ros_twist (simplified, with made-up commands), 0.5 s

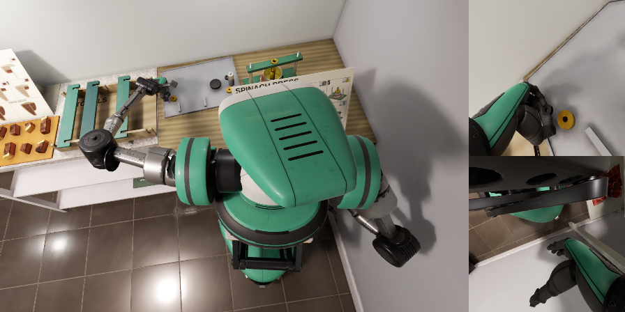R 37 -255 725, -67 -58 -46, 40 23 -89, 96, tips 15 -12 123, 21 106 124, 4 106 125, -13 107 122, -28 104 102. L 531 465 864, 0 0 -100, -99 -12 0, 9, tips 18 -30 106, 18 -64 107, 6 -44 69, -10 -40 61, -21 -39 55. Base. Camera -177 43 1778, 39 9 -91, 4 -100 -8

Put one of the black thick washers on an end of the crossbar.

right_twist: {linear: {x: 0.000, y: 0.000, z: 0.000}, angular: {x: 0.00, y: 0.00, z: 0.00}}
right_gripper: {position: 0.096}
right_thumb: {thumb_x: 0.000, thumb_y: 0.000, thumb_z: 0.000}
right_index: {index_x: 0.000, index_y: 0.000, index_z: 0.000}
right_middle: {middle_x: 0.000, middle_y: 0.000, middle_z: 0.000}
right_ring: {ring_x: 0.000, ring_y: 0.000, ring_z: 0.000}
right_little: {little_x: 0.000, little_y: 0.000, little_z: 0.000}
left_twist: {linear: {x: 0.010, y: -0.085, z: 0.090}, angular: {x: 0.00, y: 0.00, z: -0.02}}
left_gripper: {position: 0.000}
left_thumb: {thumb_x: 0.000, thumb_y: 0.000, thumb_z: 0.000}
left_index: {index_x: 0.001, index_y: 0.003, index_z: -0.001}
left_middle: {middle_x: 0.000, middle_y: 0.000, middle_z: -0.009}
left_ring: {ring_x: 0.000, ring_y: -0.002, ring_z: -0.008}
left_little: {little_x: -0.002, little_y: -0.002, little_z: -0.006}
cmd_vel: {linear: {x: 0.000, y: 0.000}, angular: {z: 0.000}}
